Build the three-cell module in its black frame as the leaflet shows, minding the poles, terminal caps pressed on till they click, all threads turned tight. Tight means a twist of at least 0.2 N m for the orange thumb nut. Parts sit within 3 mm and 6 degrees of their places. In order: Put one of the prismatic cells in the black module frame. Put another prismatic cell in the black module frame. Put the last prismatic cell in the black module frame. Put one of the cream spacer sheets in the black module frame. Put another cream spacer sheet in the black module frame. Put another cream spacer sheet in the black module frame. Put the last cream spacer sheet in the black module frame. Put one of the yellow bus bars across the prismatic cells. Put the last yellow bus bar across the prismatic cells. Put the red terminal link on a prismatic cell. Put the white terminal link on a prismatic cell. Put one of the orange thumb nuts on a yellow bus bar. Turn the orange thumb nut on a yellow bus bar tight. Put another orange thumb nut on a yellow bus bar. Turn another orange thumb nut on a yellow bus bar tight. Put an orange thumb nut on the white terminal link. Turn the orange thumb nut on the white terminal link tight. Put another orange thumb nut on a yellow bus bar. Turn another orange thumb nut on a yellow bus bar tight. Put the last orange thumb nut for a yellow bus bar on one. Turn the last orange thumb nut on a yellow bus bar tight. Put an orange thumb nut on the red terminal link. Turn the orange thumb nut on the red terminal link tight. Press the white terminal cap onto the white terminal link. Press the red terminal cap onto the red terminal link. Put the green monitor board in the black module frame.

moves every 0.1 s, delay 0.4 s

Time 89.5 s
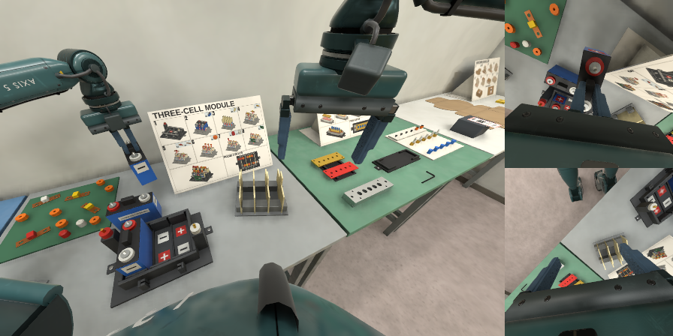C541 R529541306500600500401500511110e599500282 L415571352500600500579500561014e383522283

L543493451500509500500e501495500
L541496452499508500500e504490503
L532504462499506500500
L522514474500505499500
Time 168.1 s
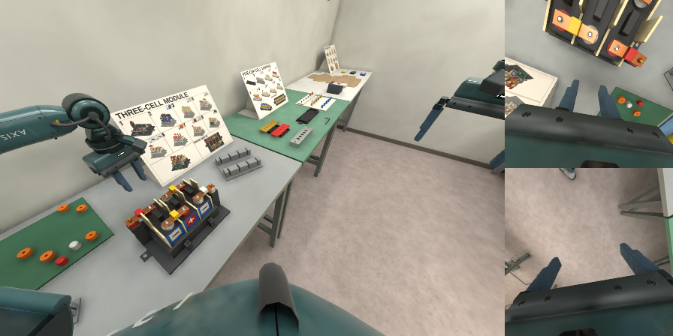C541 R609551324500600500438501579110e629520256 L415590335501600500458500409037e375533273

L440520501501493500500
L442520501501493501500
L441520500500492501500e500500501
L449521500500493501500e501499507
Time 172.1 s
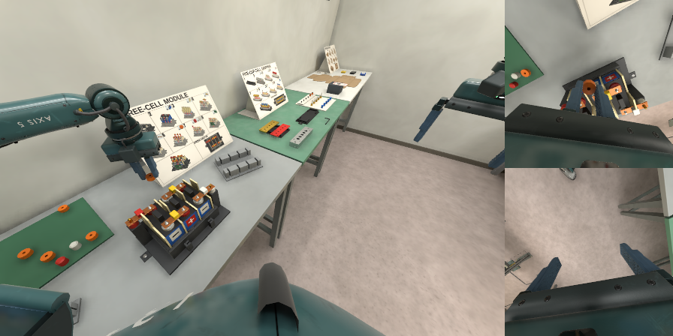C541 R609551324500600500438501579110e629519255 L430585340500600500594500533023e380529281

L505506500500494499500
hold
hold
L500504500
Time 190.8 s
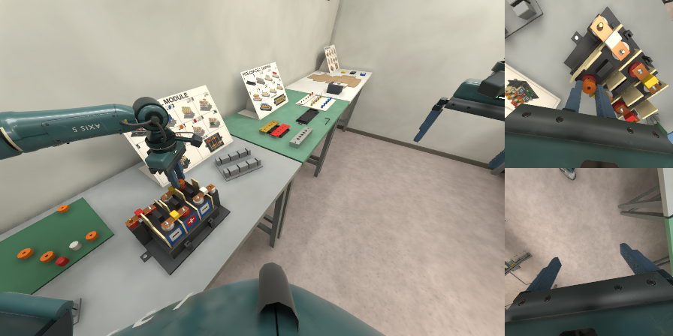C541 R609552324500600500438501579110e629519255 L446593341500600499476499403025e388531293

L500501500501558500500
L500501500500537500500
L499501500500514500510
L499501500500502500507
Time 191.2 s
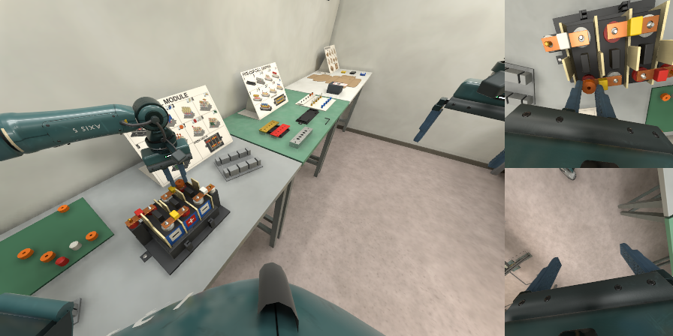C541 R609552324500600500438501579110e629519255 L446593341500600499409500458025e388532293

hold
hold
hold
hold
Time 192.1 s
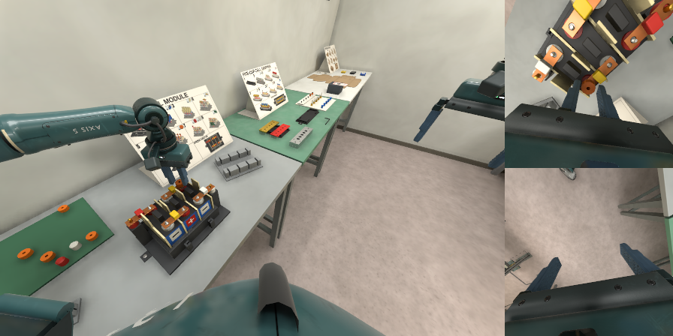C541 R609551324500600500438501579110e629519255 L446593341500600499401500512032e388532293

L504501495499440499500e500497500
L501500500499439500500
L500500501499439500500
L500500500499439500500
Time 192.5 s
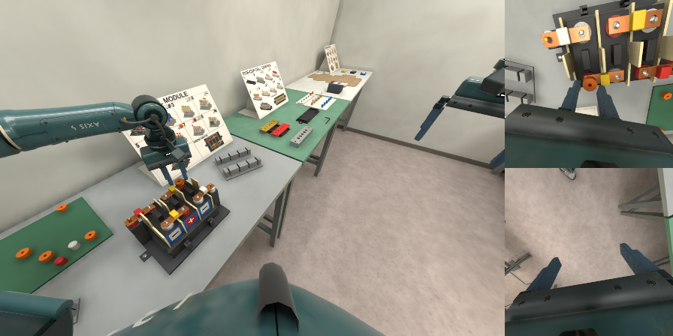C541 R609551324501600499438501579110e629519255 L445592342500600500420500440032e388530292

L500499499499440500500e500496499
L500500500499440500500
L500500500500440500500
L500500500500440500500
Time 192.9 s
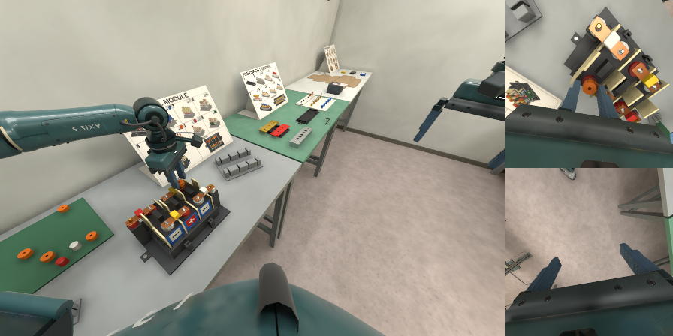C541 R609552324500600500438501579110e629519255 L446593341500600499495499400032e388531293

L500500500499440500500
L500500500499440500500e502495501
L500500500499440501500
L500499500499440501500
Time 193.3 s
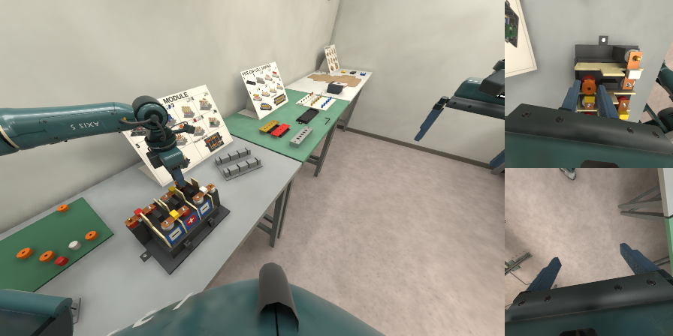C541 R609551324500600500438501579110e629519255 L446592341500600499573499432032e388529293

L500500500499440500500
L500501500499440500500
L500501500499443500500e500498500
L501500500500463500500
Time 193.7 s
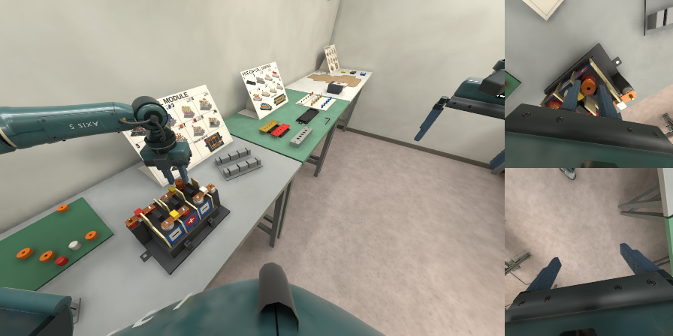C541 R609551324500600500438501579110e629519255 L446592341500600500599500513032e388528292

L501500500500486500486
L500500500
hold
hold
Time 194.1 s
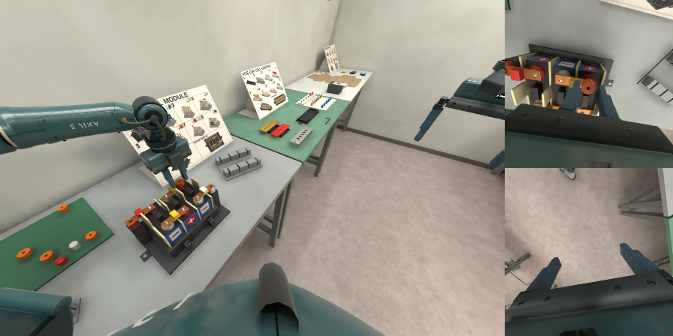C541 R609551324500600500438501579110e629519255 L446593341501600499556500583032e389528293

L500500501500504500500
L500500501500525500500
L500500500501547500490
L500500500501559500500e500500500
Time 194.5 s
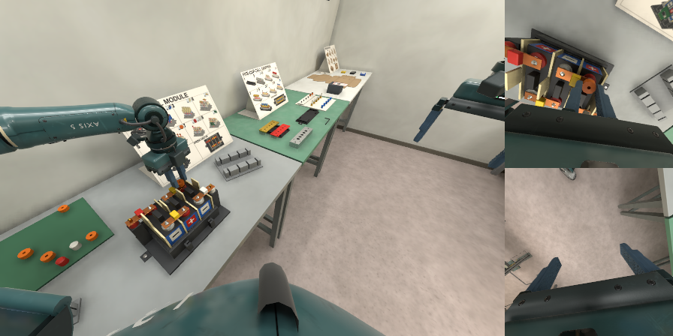C541 R609552324500600500438501579110e629519255 L446593341501600499545500589025e389528293

L500500500501561500500
L500500501501562500500
L500500501501562499500
L500500501501561499500e499500499
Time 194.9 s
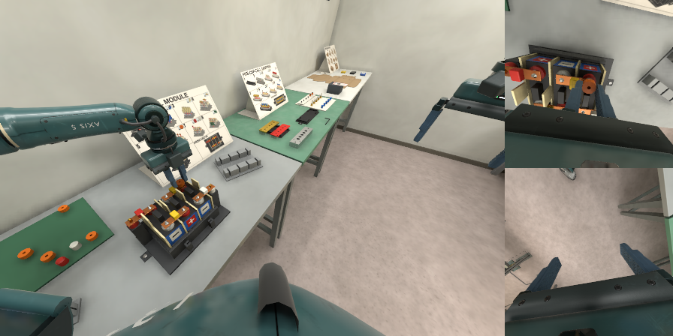C541 R609551324500600500438501579110e629519255 L446593341501600499573500569025e388529293

L501500501501561499500
L501500501501562499500
L501500500501562499500
L501500500501561499500e499501499
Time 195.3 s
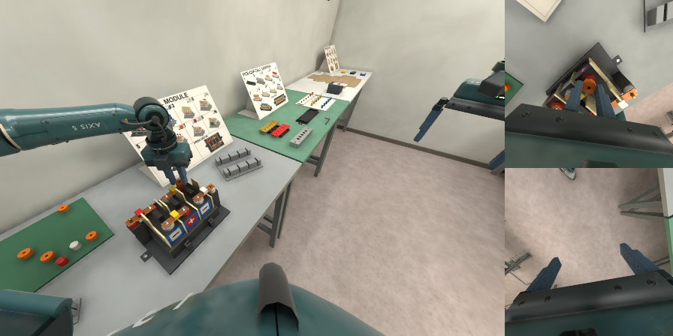C541 R609551324500600500438501579110e629519255 L446593341500600499599500487025e389530293

L501500500501562499500
L501500500501561499500
L501500500501562499500
L501500500501562499500e500501500
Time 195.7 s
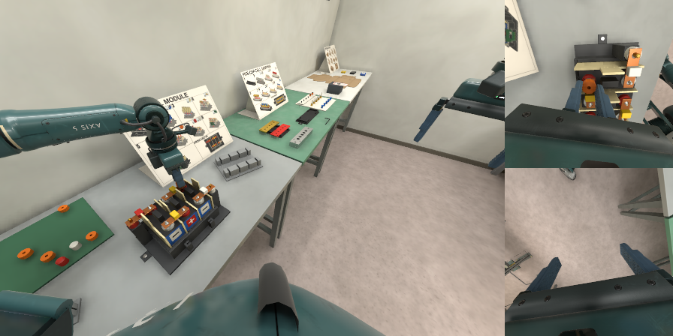C541 R609551324500600500438501579110e629519255 L446593341500600499553500415025e389530293

L501500500500562500500
L501500500501562500500
L501500499501561499500e499501499
L500500499501562499500
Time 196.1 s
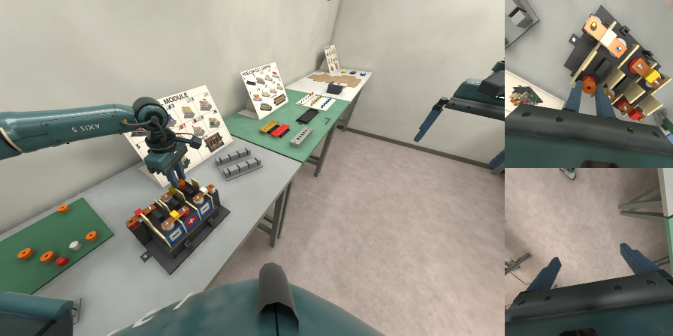C541 R609551324500600500438501579110e629519255 L446593341500600500466500406025e388531293

L500500500501558499500
L500500500500537499500
L500500500500515500510
L500500500500502500507
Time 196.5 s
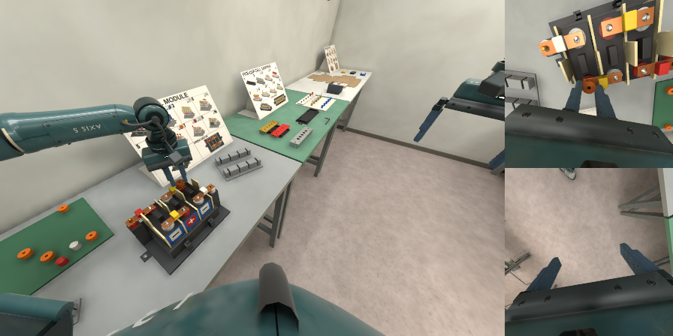C541 R609551324500600500438501579110e629519255 L446593341500600499406500467024e388532293

hold
hold
hold
hold
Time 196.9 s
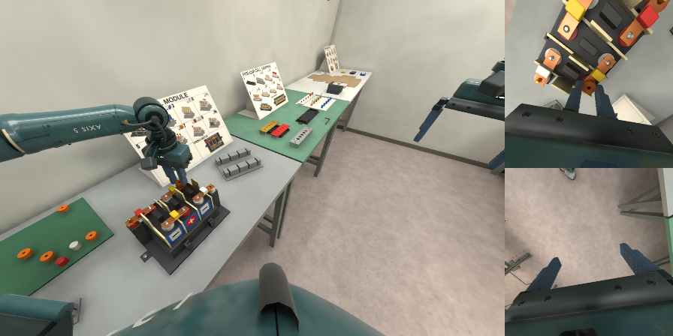C541 R609551324500600500438501579110e629519255 L446593341500600499402500522029e388532293

L500500500500476500500e499498499
L500500500500451500500
L500500500499439500500
L500501499499439500500e501496500
L501500500499439500500
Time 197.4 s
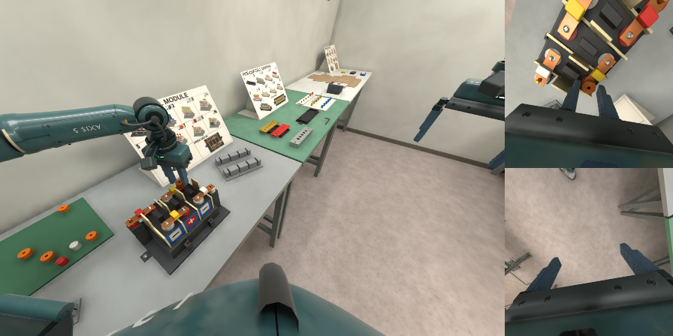C541 R609551324500600500438501579110e629519255 L446593341500600499402500522031e388532293

L501500499500438500500
L501500500500439500500
L500500500499439500500
L500500500499438500500e501495500
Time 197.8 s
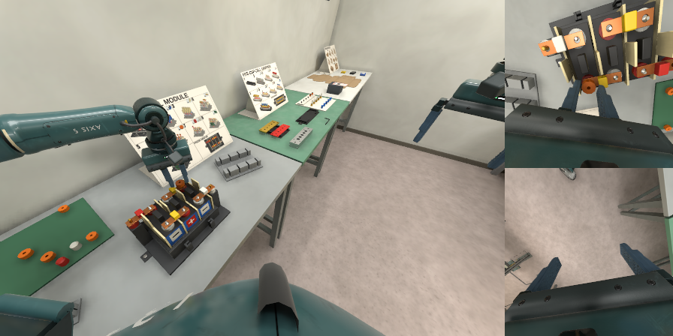C541 R609552324500600500438501579110e629519255 L446593341500600499415500447031e388531293

L500500500499438500500
L500500500500438500500
L500500500500439500500
L500500500499438500500
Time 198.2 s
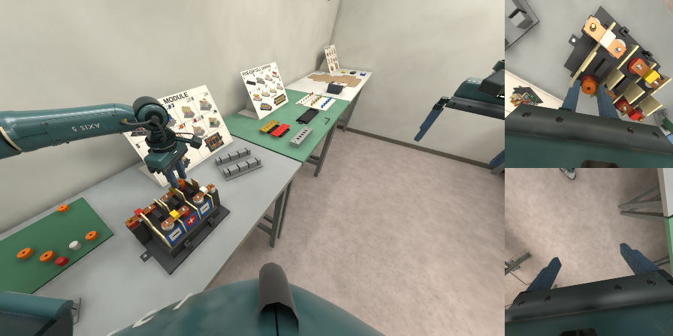C541 R609551324500600500438501579110e629519255 L446592341500600499487499401031e388531293

L500500500499438500500e502495501
L500500500499439500500
L500500500499439501500
L500500500499439500500
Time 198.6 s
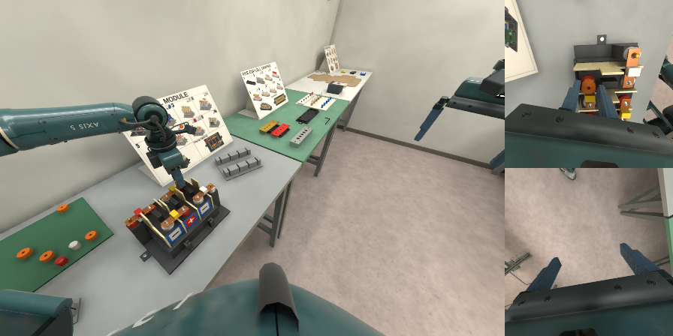C541 R609551324500600500438501579110e629519255 L446592341500600500570500428031e388530293

L500500500499439500500
L500500500499439500500e500498500
L500500500499442501500
L501500500500463501500
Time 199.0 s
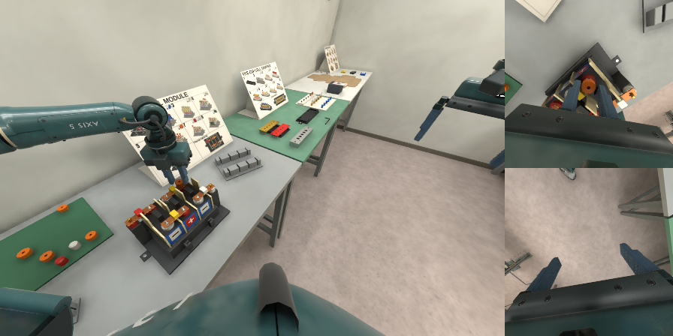C541 R609551324500600500438501579110e629519255 L446592341500600499600500509031e388528293

L500501500500486500469
L500500500500498500500
hold
L500500500
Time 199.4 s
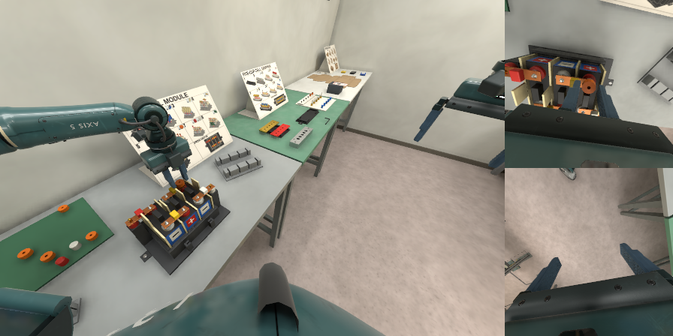C541 R609551324500600500438501579110e629519255 L446593341500600499557500582031e389528293

L500500500500504500500
L500500500500523500500
L500500500500543500500e500499500
L500500500501554500500
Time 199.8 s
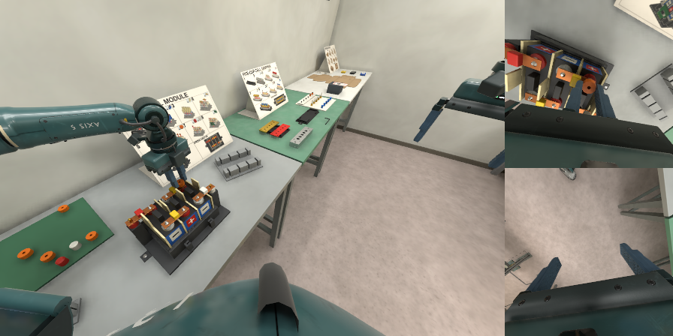C541 R609551324500600500438501579110e629519255 L446593341500600499546500589024e389528293

L500500500501557499500
L500500500501556499500
L500500500501557499500e500501500
L500500500501556499500
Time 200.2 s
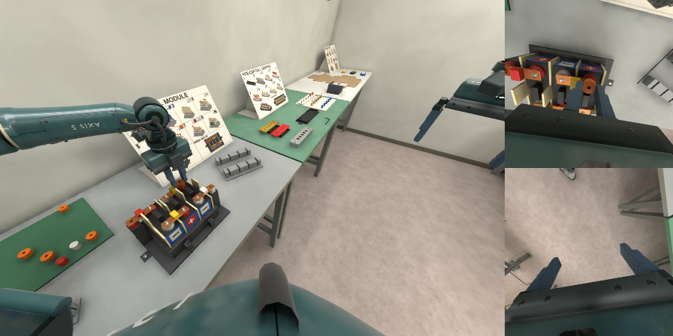C541 R609551324500600500438501579110e629519255 L446593341500600499571501570024e389529293

L501500500501556499500
L501500500501557500500
L501500500500557500500e500500500
L501500500500557500500
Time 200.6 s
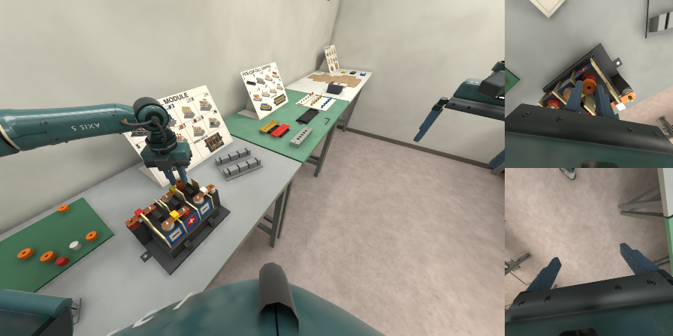C541 R609551324500600500438501579110e629519255 L446593340500600499600500496024e388529293

L501500500501556499500
L501500500501556499500
L501500500501556499500e500501500
L501501500501557500500
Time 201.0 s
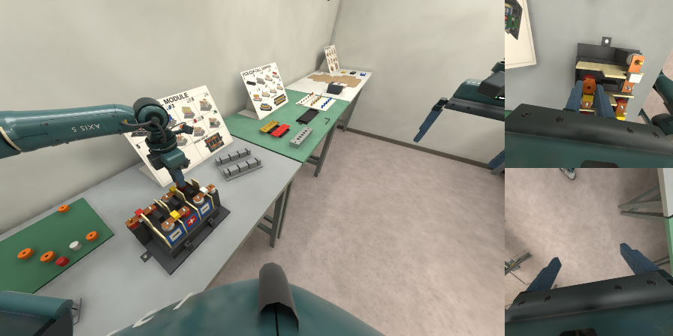C541 R609552324500600500438501579110e629519255 L446593341500600499565500424024e388530293

L501501500501557499500
L501501499501556499500
L501501499500557499500e500500500
L501501499500556500500
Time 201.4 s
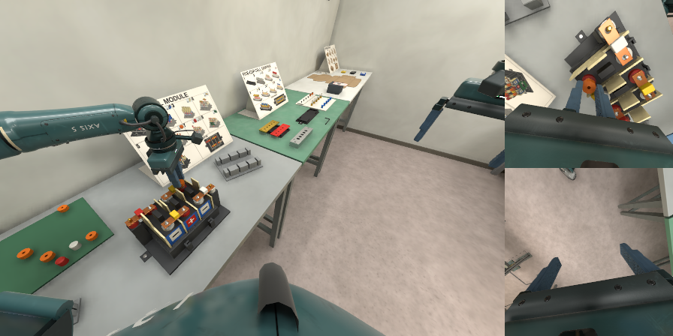C541 R609551324500600500438501579110e629519255 L446593341500600499490499400024e388531293

L501501499501553499500
L501501499500535499500
L500501499500514500500
L500501500500504500500
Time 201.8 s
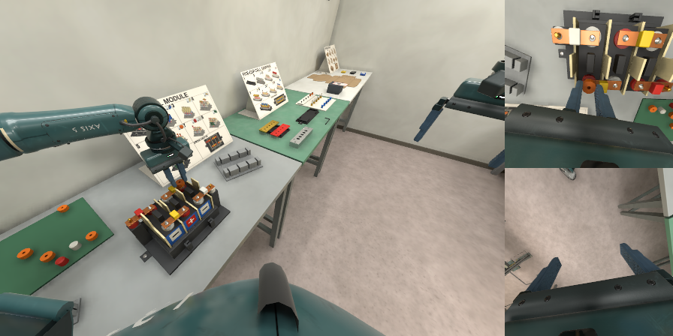C541 R609551324500600500438501579110e629519255 L446593341500600499420500439023e388531293

hold
L500501500500502500510
L500501500500501500507
hold
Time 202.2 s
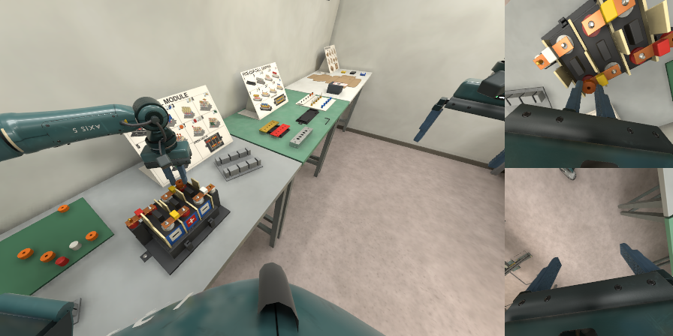C541 R609551324500600500438501579110e629519255 L446593341500600500401500484024e388532293

L499501500
L498499500
L492489500500496500500
L483478499500488500506
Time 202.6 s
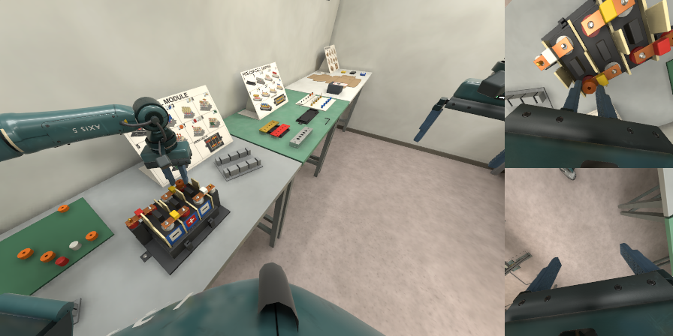C541 R609551324500600500438501579110e629519255 L446593341500600500401500485031e388532293

L466482498500476500500
L450495498500466500500
L441505498500461500500e476504465
L441509497500461500500
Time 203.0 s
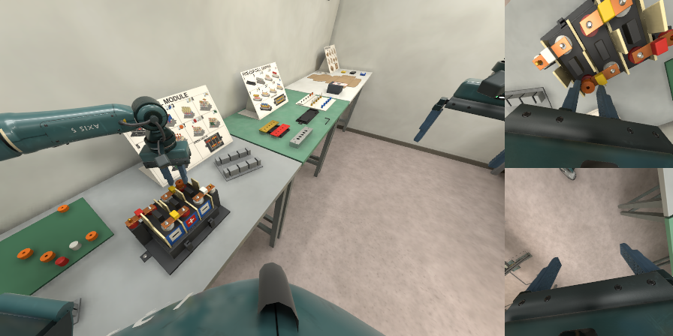C541 R609551324500600500438501579110e629519255 L445591340500600499401500483031e387532292

L443512497500461500500
L444515497500462500500
L444516498500462500500
L444515498499462501500
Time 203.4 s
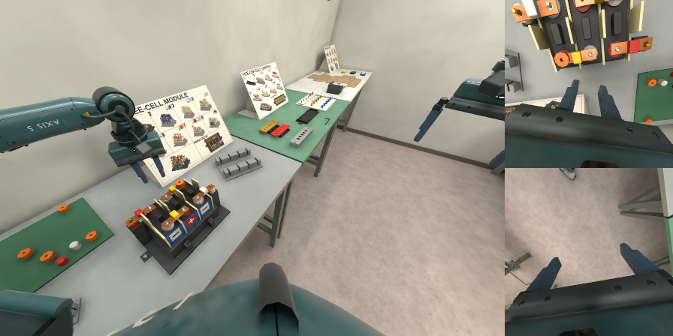C541 R609551324500600500438501579110e629519255 L426588340500600500418500443037e379532281

L443515497499461501500
L444515497500462500500
L443515497500462500500
L443515497500462500500
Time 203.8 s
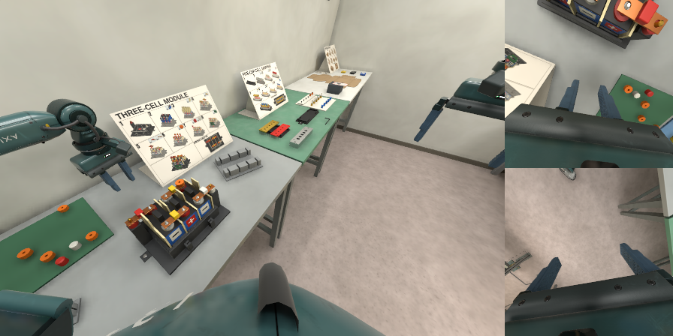C541 R609551324500600500438501579110e629519255 L403593339501600500462501408037e373536269

L443515497500461501500
L444515498500461501500
L445515498500462501500
L446516498500464500500e504500514
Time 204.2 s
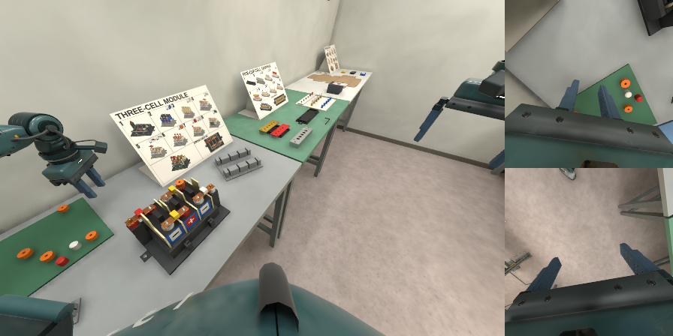C541 R609551324500600500438501579110e629519255 L379600338501600500517500402037e371538263

Re500502501 L458518498500472500500e506501517
L473519499500482501500
L487513500500491501500
L496505501
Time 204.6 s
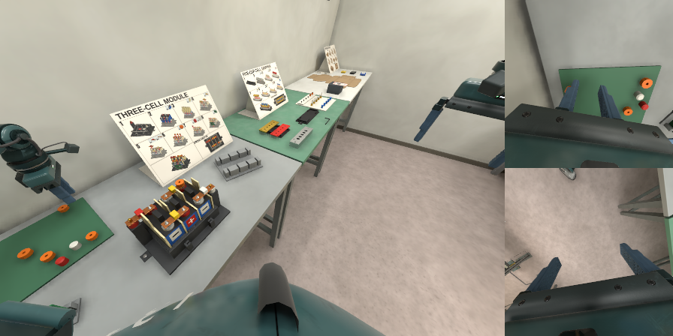C541 R609551324500600500438501579110e629519255 L355606337501600500568499426037e371539264

hold
hold
L501506500500501500500
L500512500500502500500
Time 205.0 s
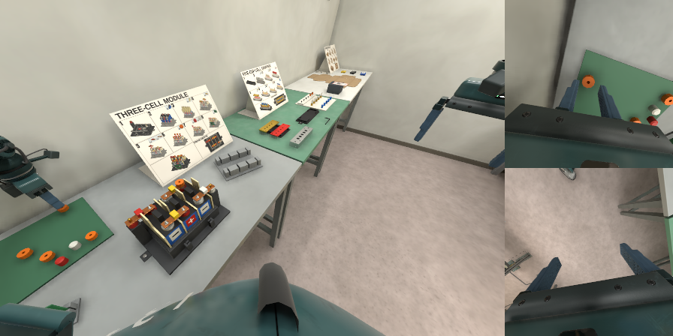C541 R609551324500600500438501579110e629519255 L342613336501600500587499450037e373540270

L500515500
L500512500
L500507500
L500502500501501501463
